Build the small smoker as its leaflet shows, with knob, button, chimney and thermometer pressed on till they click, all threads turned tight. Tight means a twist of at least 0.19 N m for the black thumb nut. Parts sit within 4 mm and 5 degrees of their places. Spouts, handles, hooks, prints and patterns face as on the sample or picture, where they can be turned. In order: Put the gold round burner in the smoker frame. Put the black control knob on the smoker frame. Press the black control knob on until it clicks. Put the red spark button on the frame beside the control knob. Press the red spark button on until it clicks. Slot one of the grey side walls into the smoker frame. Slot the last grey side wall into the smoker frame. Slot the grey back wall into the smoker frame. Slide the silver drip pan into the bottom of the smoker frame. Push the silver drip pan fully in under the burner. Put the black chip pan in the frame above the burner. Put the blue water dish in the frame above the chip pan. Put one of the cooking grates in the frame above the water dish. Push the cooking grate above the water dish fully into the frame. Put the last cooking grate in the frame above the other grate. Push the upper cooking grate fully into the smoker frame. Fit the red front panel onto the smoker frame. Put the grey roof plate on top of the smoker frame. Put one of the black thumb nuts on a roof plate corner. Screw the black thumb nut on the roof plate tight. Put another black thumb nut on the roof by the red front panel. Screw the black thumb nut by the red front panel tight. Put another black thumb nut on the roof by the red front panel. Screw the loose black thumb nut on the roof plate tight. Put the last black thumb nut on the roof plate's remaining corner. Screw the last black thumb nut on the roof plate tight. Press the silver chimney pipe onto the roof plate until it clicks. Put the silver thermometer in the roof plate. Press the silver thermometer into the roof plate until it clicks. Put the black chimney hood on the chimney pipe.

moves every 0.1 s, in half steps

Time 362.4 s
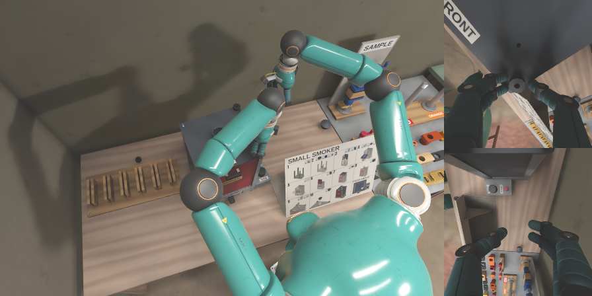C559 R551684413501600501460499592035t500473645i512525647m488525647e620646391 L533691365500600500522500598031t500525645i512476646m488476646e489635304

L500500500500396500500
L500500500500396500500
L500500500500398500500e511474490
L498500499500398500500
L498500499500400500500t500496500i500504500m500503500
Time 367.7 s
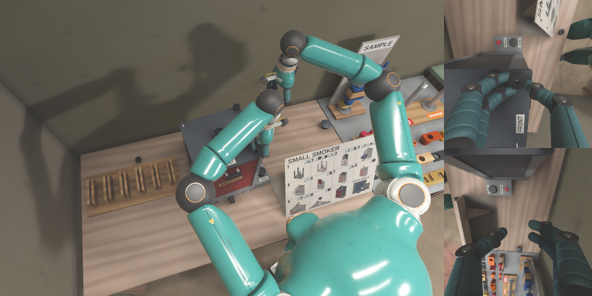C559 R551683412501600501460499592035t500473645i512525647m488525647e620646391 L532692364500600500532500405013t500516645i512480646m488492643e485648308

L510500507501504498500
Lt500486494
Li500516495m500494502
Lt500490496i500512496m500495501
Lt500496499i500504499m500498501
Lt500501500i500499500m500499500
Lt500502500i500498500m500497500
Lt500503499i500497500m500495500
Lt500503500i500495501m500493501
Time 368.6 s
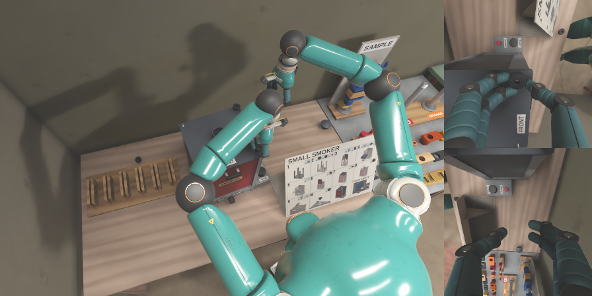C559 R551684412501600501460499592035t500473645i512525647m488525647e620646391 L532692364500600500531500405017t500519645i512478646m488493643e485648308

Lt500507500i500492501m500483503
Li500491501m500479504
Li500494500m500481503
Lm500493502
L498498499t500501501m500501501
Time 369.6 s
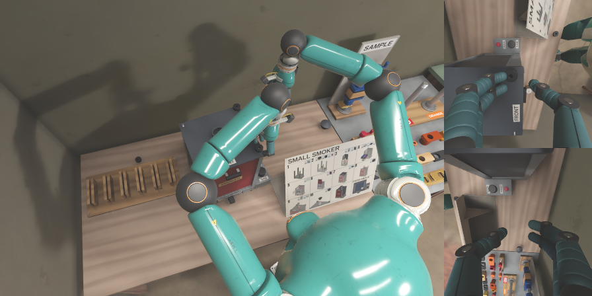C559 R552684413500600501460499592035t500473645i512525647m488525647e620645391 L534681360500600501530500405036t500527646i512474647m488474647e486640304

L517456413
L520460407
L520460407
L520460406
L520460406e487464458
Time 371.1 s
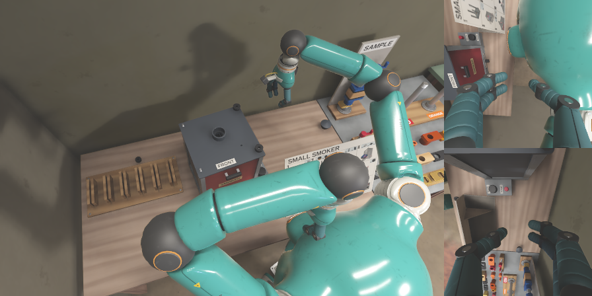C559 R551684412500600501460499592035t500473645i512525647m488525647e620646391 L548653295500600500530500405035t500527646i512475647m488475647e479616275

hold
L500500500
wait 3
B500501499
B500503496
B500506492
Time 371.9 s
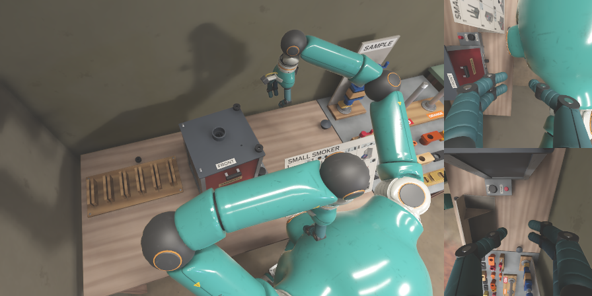C559 R552684412500600501460499592035t500473645i512525647m488525647e620646391 L548653295500600500530500405035t500527646i512475647m488475647e478616275

B500509488
B500512485
B500515481
B499518477
B499521473
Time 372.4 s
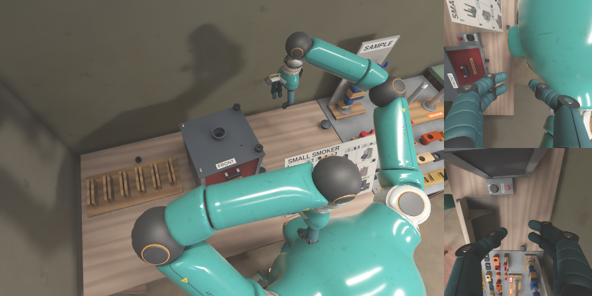C559 R555684411500600501465499594035t500473645i512525647m488525647e622646384 L545653293500600500525500403035t500527646i512475647m488475647e474616277

B500524469
B500527466
B500529463
B500530461
B501532458
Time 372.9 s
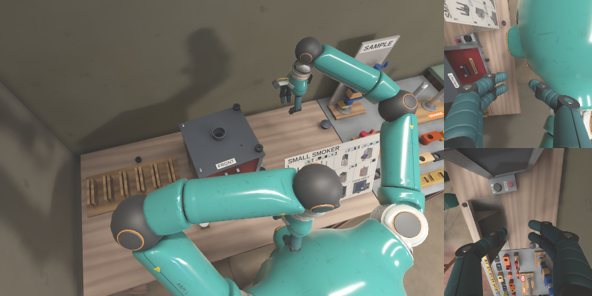C559 R561684405501600501477499597035t500473645i512525647m488525647e625646370 L537653290500600500513500401035t500527646i512475647m488475647e464616283

B501534456
B500536454
B500538453
B500539451
B501539450
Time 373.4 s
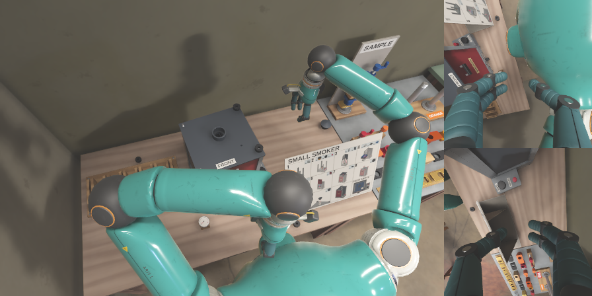C559 R570684395501600501496499600035t500473645i512525647m488525647e626646350 L524653286500600500494500400035t500527646i512475647m488475647e452616293

B501539449
B501540449
B501540448
B500540449
B500539450
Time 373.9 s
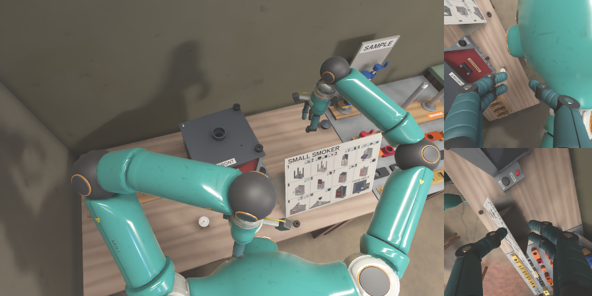C559 R576684384501600501515499599035t500473645i512525647m488525647e623646329 L510653286500600500475500403035t500527646i512475647m488475647e441616306

B501538451
B501538451
B500537453
B500535455
B500533457
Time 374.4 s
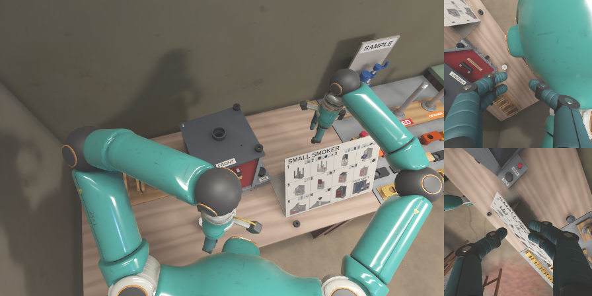C559 R580684373501600500532499595035t500473645i512525647m488525647e616646310 L498653288500600500458500409035t500527646i512475647m488475647e433616320

B500531459
B500529462
B500527465
B500525469
B500523472
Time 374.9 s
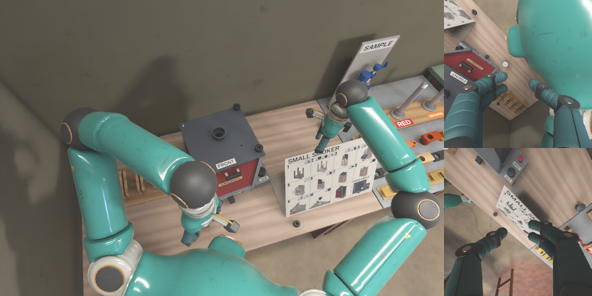C559 R582684364501600500544499590035t500473645i512525647m488525647e609646297 L490653291500600500447500415035t500527646i512475647m488475647e429616332

B500520475
B500516479
B500513483
B500510487
B500508490
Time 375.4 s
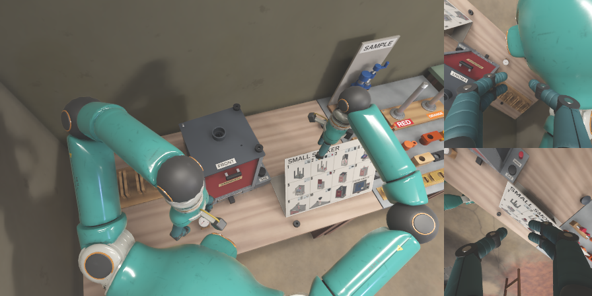C559 R582684358501600500552499586035t500473645i512525647m488525647e605646290 L484653293500600500440500420035t500527646i512475647m488475647e428616338

B500504494
hold
hold
hold
hold
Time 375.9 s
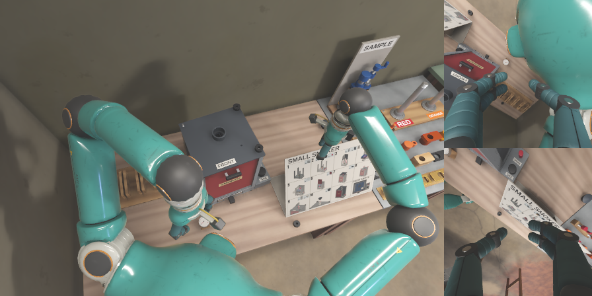C559 R583684358501600500552499585035t500473645i512525647m488525647e604646289 L484653293500600500439500421035t500527646i512475647m488475647e428616339

hold
hold
hold
hold
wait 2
R499514494500490500500t500495500i500505500m500506500
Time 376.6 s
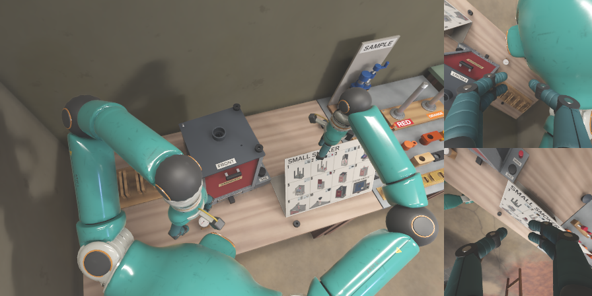C559 R582684358501600500552499586035t500473645i512525647m488525647e604646289 L484653293500600500439500421035t500527646i512475647m488475647e428616339

R500528488500478500500
R502540483500470500500
R500544479500466500500i500502500
R499546478500462500500
R499548478500462500500
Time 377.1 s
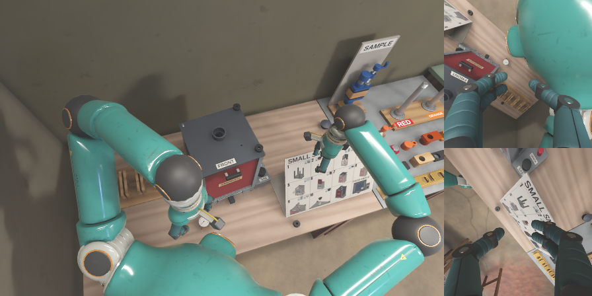C559 R582695353501600500524499597045t500468645i512530647m488531647e609650285 L484653293500600500439500421035t500527646i512475647m488475647e428616339

R500548479500462500500
R500548479500462500500
R498548480500462500500
R497548479498464501500
R499548478497464499500e512512481
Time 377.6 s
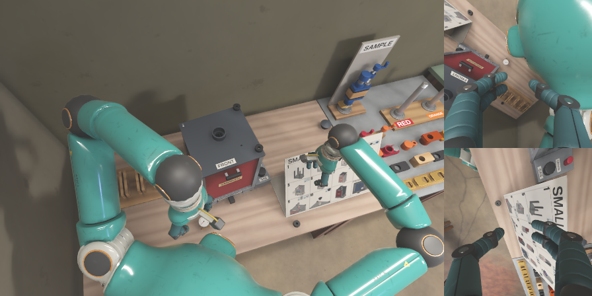C559 R582708347501600500489500599045t500468645i512530647m488531647e613656280 L484653293500600500439500421035t500527646i512475647m488475647e428616339

R500548479500462500500
R500546479500462500500
R499548478500464500500
R499548478500464500500
R500548479500462500500
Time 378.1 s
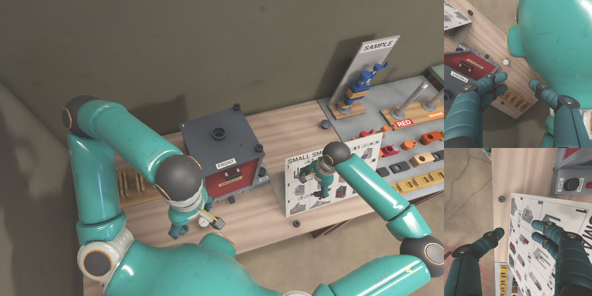C559 R582721341501600500455500590045t500468645i512530647m488531647e616661275 L484653293500600500439500421035t500527646i512475647m488475647e428616339

R500548479500462500500
R500548479500462500500
R499548478500464500500
R497548479500464500500
R497548479500462500500
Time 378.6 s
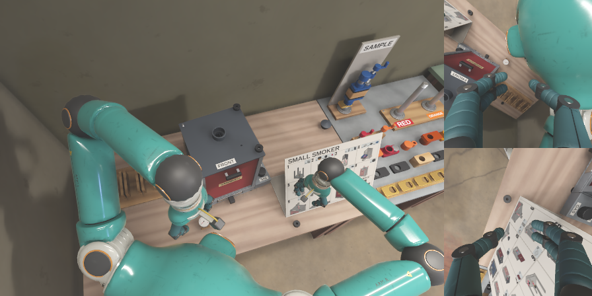C559 R581733336501600500430500571045t500468645i512530647m488531647e619666272 L484653293500600500439500421035t500527646i512475647m488475647e428616339

R500548479499462498500e506510490
R500548479500462500500
R500546479500464500500
R499546478500464500500
R499548478500462500500
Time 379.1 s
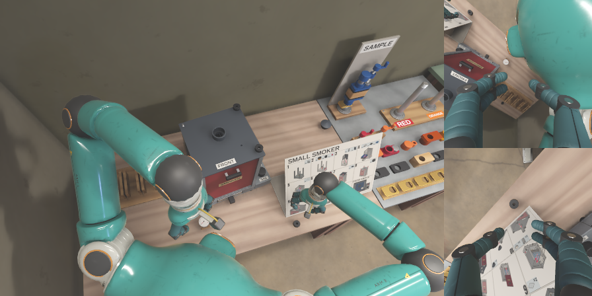C559 R581745330501600500410501543045t500468645i512530647m488531647e620670269 L484653293500600500439500421035t500527646i512475647m488475647e428616339

R500548479500462500500
R500548479500464500500
R497548479500464500500
R498546480500464500500
R499538482500470500500
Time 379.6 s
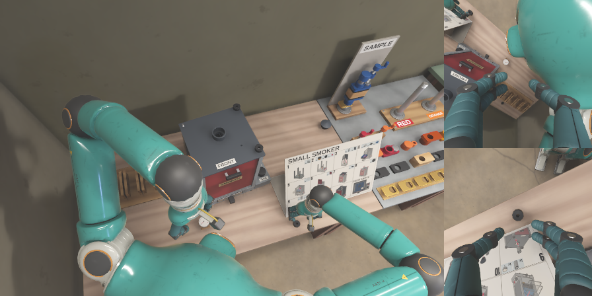C559 R581759324501600500400501506045t500468645i512530647m488531647e621675267 L484653293500600500439500421035t500527646i512475647m488475647e428616339

R499530487500478500500
R500516493500486500500
hold
R500502500
hold
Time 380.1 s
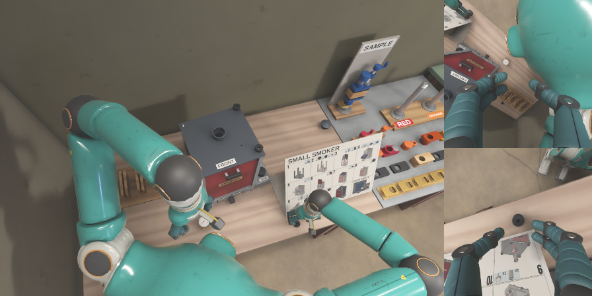C559 R580763322501600500400501498045t500468645i512530647m488531647e621676266 L484653293500600500439500421035t500527646i512475647m488475647e428616339

hold
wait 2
R500514500t500504500i500495500m500495500
R500532500
R501542497t500504500m500495500e496516509
R502542499t500504499i500497499m500497499
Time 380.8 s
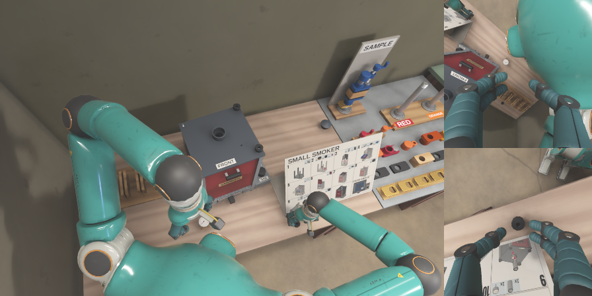C559 R580767322501600500400501498038t500472645i512526647m488527647e621679267 L484653293500600500439500421035t500527646i512475647m488475647e428616339

R500538500t500511497i500491498m500492498
R499536498t500502500i500497500m500498500
R502520499t500498502i500502501m500501501
Rt500495502
R500500500
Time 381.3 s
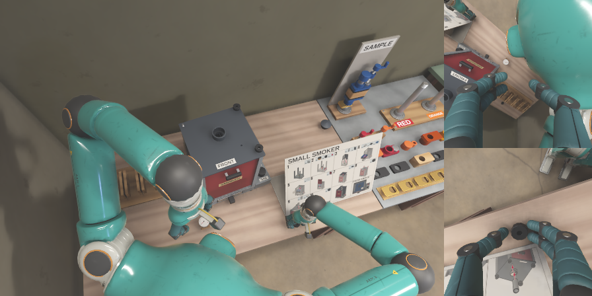C559 R581775322501600500400501498032t500475646i512524647m488524647e620683268 L484653293500600500439500421035t500527646i512475647m488475647e428616339

Rt500504500i500495500m500496500
Rt500505500m500495500
Rt500505500m500495500
Rt500501500i500499500m500499500
Rt500509497i500493498m500493498
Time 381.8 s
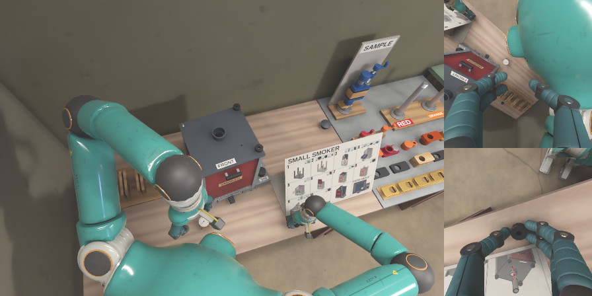C559 R581775322501600500400501498023t500479646i512519647m488519647e620683268 L484653293500600500439500421035t500527646i512475647m488475647e428616339

Rt500518493i500486495m500486495
Rt500524489i500481493m500481493
Rt500521490i500483493m500483493
Rt500520491i500484494m500483494
Rt500516493i500487495m500486495
Rt500511496i500491497m500489497
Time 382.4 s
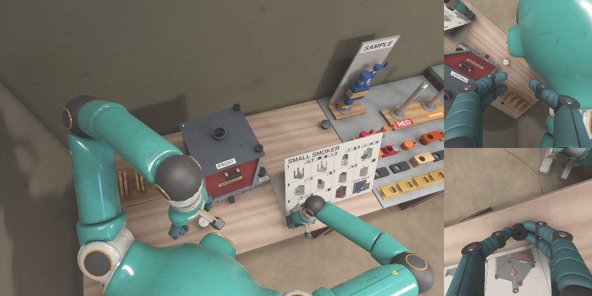C559 R581775322501600500400501498018t500483644i512517646m488518646e620683268 L484653293500600500439500421035t500527646i512475647m488475647e428616339

R500496500
R500480500t500511496m500490496
R498462501t500511496i500491497m500490496
R487442501i500492498m500491497
R475428501t500510496
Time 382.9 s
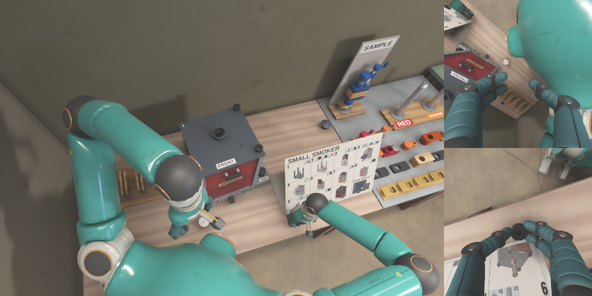C559 R580768322501600500400501498019t500482645i512517646m488518646e621679267 L484653293500600500439500421035t500527646i512475647m488475647e428616339

R460418502
R447414505t500510497i500492497
R438414505m500492497
R435418507m500491497e481468543
R433420511t500511496
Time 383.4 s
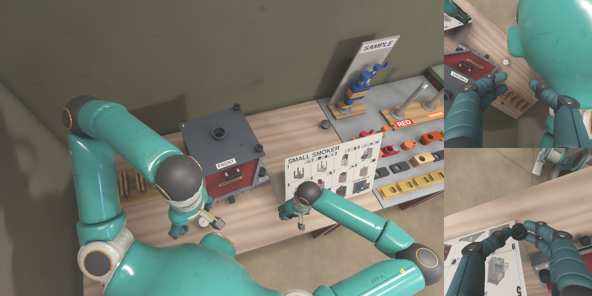C559 R567747323501600501400501498019t500481645i512517646m488518646e618671273 L484653293500600500439500421035t500527646i512475647m488475647e428616339

R431420512t500509497i500494498m500493498
R431422512
R429424513t500508497
R428424516
R428424516i500494498
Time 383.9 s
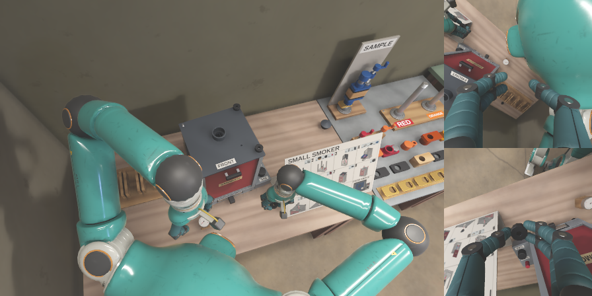C559 R546724328501600501400501498019t500481645i512517646m488518646e610663288 L484653293500600500439500421035t500527646i512475647m488475647e428616339

R428426516m500494498
R427426517e443456554
R427428517
R426428520
R424432521
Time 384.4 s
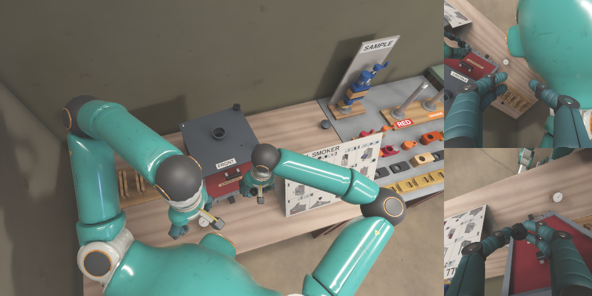C559 R527704332501600500400501498019t500481645i512517646m488518646e594652302 L484653293500600500439500421035t500527646i512475647m488475647e428616339

R422434524
R418438526
R417444529
R412454532e410466531
R410464536500500500500e405470527
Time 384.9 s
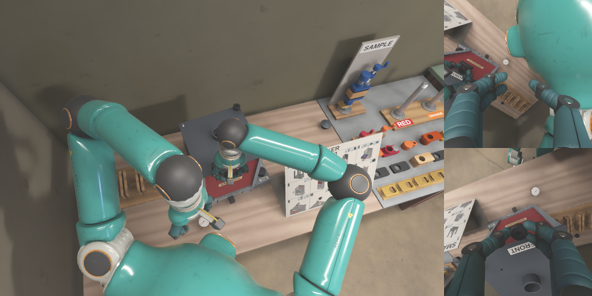C559 R504688340501600500400501499019t500481645i512517646m488518646e572643313 L484653293500600500439500421035t500527646i512475647m488475647e428616339

R409478538e404482525
R415492537t500509497i500493498m500492498e411494521
R435500531t500511496i500492497m500491497e430500515
R456500520t500512496i500491497m500490497e453498506
R478504510m500491497
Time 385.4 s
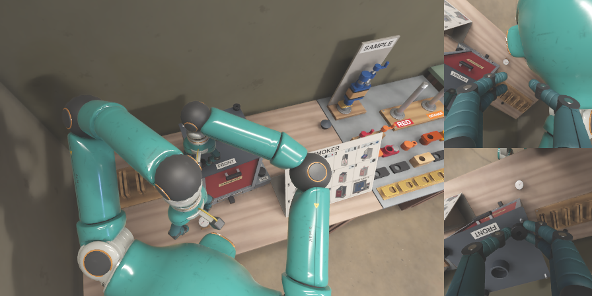C559 R486686348501600500400501499019t500481645i512517646m488518646e551641318 L484653294500600500439500421035t500527646i512475647m488475647e428616339

R491502505t500511496i500492497
R499502503
Rt500507497i500495498m500494498
hold
hold
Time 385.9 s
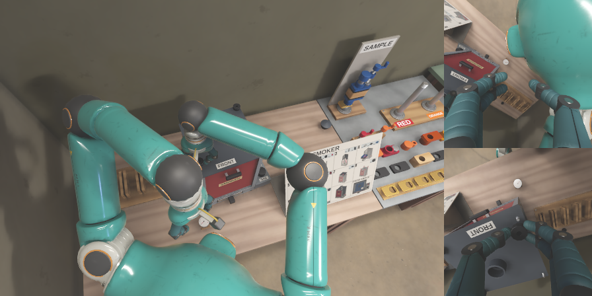C559 R484686349501600500400501499019t500481645i512517646m488518646e550641318 L484653293500600500439500421035t500527646i512475647m488475647e428616339

Rt500508497i500494498m500493498
Rt500510497i500493498m500492497
hold
hold
R501510490
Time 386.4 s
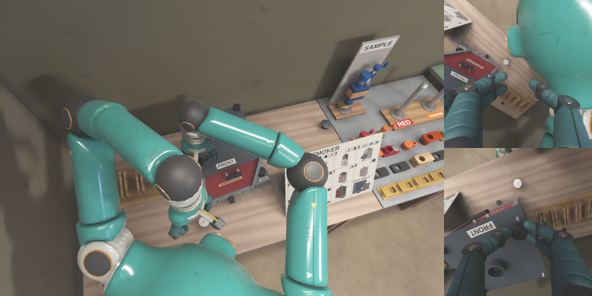C559 R484686349501600500400501499019t500481645i512517646m488518646e550641318 L484653293500600500439500421035t500527646i512475647m488475647e428616339

R501520481
R501520486
R501516495t500509497m500493498
R500514500
R500512500t500508497i500494498
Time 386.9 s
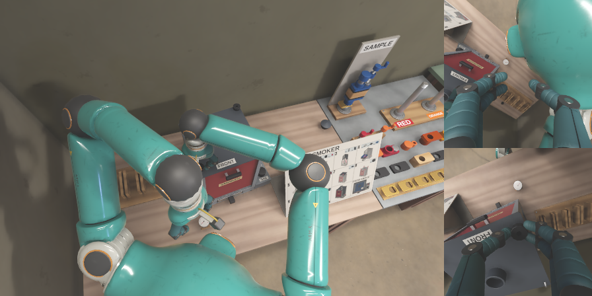C559 R484691347501600500400501499019t500481645i512517646m488518646e552643318 L484653293500600500439500421035t500527646i512475647m488475647e428616339

R500508500
R500504500
hold
hold
hold
R500502500500510500500t500508497i500495499m500494498
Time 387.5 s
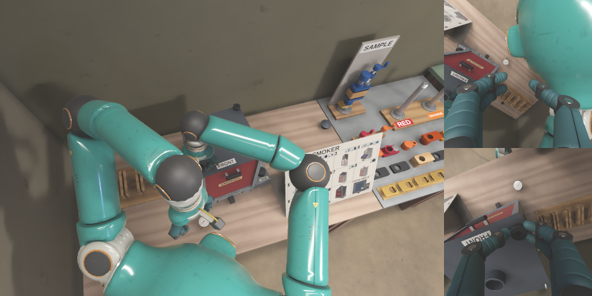C559 R484692346501600500400501499019t500481645i512517646m488517646e553643318 L484653293500600500439500421035t500527646i512475647m488475647e428616339

R500502500500522500500t500507498i500496499m500495498
R500502500500542500500t500506498i500497499
R500502500500562500500t500507498
R500502500500586500500i500496499e499482494
R498502501500602500500t500508497i500495499m500494498
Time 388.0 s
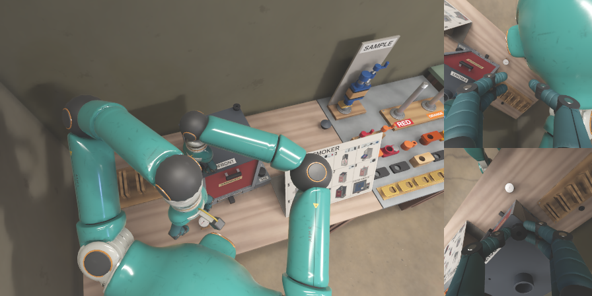C559 R484692346501600501415500552019t500481645i512517646m488518646e553641318 L484653293500600500439500421035t500527646i512475647m488475647e428616339

R498502501500610500500
R500502500500612500500e497476490
R500502500500612500500
R500502500500612500500
R500502500500612500500e497476488
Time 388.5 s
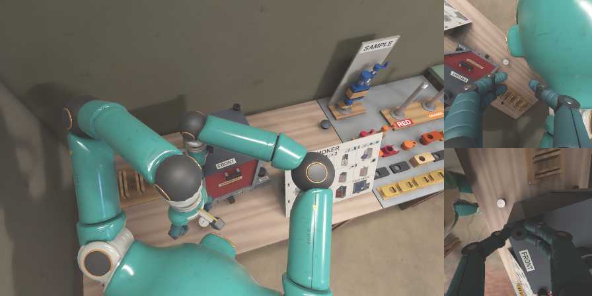C559 R484692346501600501500499600019t500481645i512517646m488518646e552635315 L484653293500600500439500421035t500527646i512475647m488475647e428616339

R500502500500612500500
R500502500500612500500
R500502500500612500500e490474487
R500500500500612500500
R502500499500608500500e491470484
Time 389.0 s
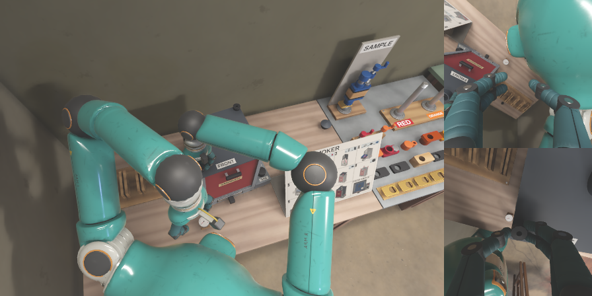C559 R484692347501600501586499551019t500481645i512517646m488518646e549628312 L484653293500600500439500421035t500527646i512475647m488475647e428616339

R502498499498594501500t500509497i500494498m500493498
R502496499500578500500
R502496499500554500500
R501494497500532500500
R501494497500514500500
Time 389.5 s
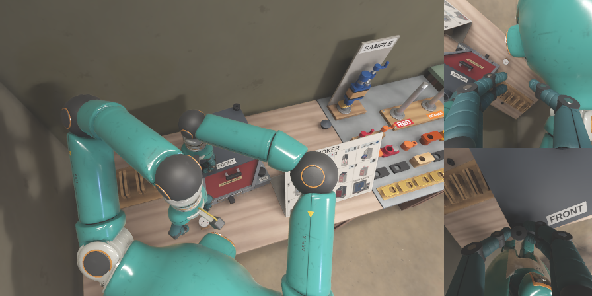C559 R484691347501600501600499500019t500481645i512517646m488518646e548624309 L484653294500600500439500421035t500527646i512475647m488475647e428615339

R501496497500504500500t500509497i500495498m500494498
hold
Rt500508497
Rt500506498i500497499m500496499
R499500498t500502500i500499500m500499500
R499502498t500499500i500501500m500501500
R499502498500490500500t500498500i500502500m500502500
R499502498500476500500t500497500i500503500m500503500
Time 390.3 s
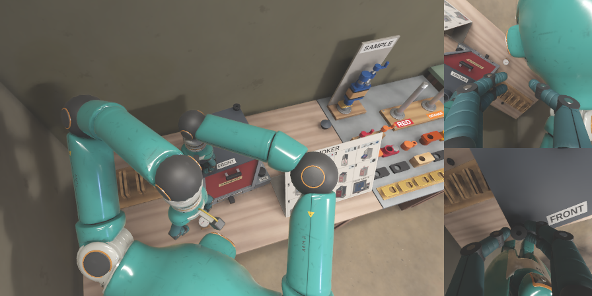C559 R484691347501600501600499502023t500479646i512518647m488519646e548624309 L484653293500600500439500421035t500527646i512475647m488475647e428615339

R499502498500456500500t500496500i500504500m500504500e505508504
R500500500500436500500
R502500499500414500500i500503500
R502498499500398500500e511522512
R501500497500390500500i500502500m500501500
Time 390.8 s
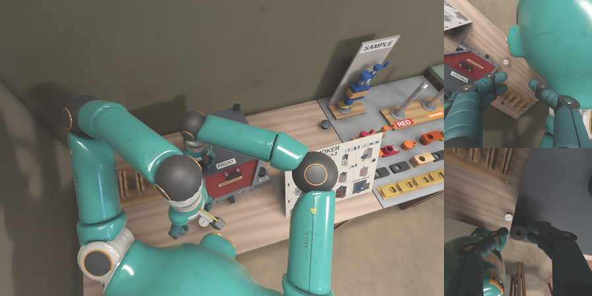C559 R484692347501600501578499562031t500475646i512523647m488523646e550629312 L484653293500600500439500421035t500527646i512475647m488475647e428616339

R499500498500388500500m500501500e509522511
R500500500500388500500
R501500502500386500500
R503500501500386500500e507526512
R503500501499388498500
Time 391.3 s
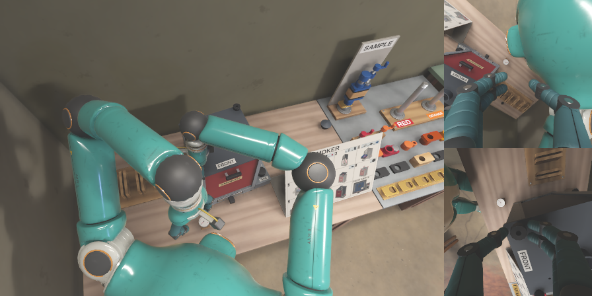C559 R484692347500600501486499599032t500475646i512524647m488524646e552636315 L484653293500600500439500421035t500527646i512475647m488475647e428616339

R500500500499388498500
R500502500500388500500e505522509
R500502500500388500500
R501500502500388500500
R501500502500386500500e500518507
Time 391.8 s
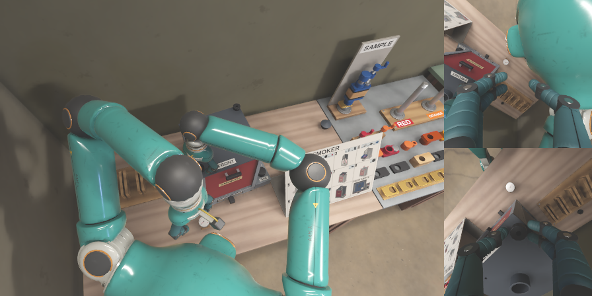C559 R484692347500600500404500529032t500475646i512524647m488524646e553642318 L484653293500600500439500421035t500527646i512475647m488475647e428616339

R501500502500386500500
R500500500500388500500
R500502500499388498500e497518506
R498500501500388500500
R498500501500390500500t500505500i500496500m500496500
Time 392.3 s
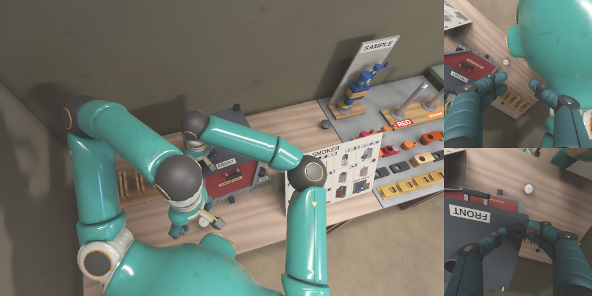C559 R484692347500600500426500433031t500475646i512524647m488524646e552647320 L484653293500600500439500421035t500527646i512475647m488475647e428616339

R498500501500404500500t500506500i500495500m500495500e498510504
R500500500500422500500i500495500
R500500500500446500500t500504499
R500500500500470500500t500510496i500493498m500493498
R500500500500494500500t500511495i500493497m500493497
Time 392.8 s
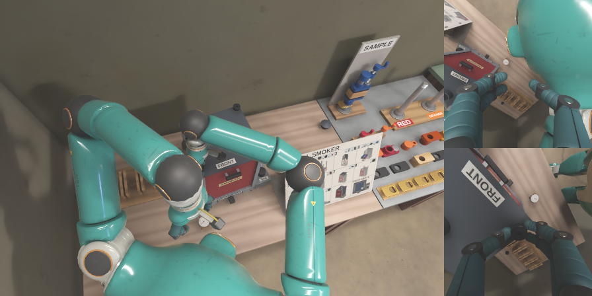C559 R484692347500600500470500405019t500482645i512517646m488518646e552649321 L484653293500600500439500421035t500527646i512475647m488475647e428616339

R499500498500516500500t500507497i500496498m500495498
R499498498500542500500t500508498i500495499m500494499
R499498498500564500500m500494499
R499498498500586500500t500510497i500495499m500493498e501482495
R499498498500604500500t500509497i500496499m500494498
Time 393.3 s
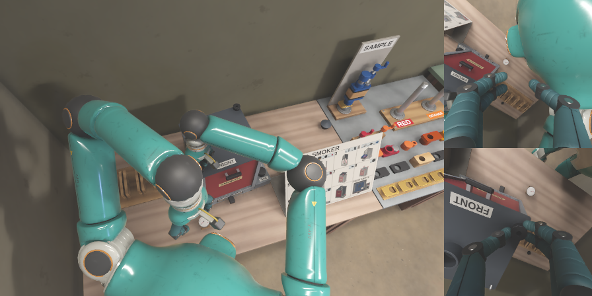C559 R484692347500600500432500427018t500482645i512516646m488517646e552648320 L484653293500600500439500421035t500527646i512475647m488475647e428616339

R500500500500612500500t500507498i500497499m500496499
R499500498500612500500t500505498i500499499m500497499
R499500498500612500500t500504499m500498500e500478493
R499500498500614500500t500503499i500500499m500499500
R500498500500614500500i500500501
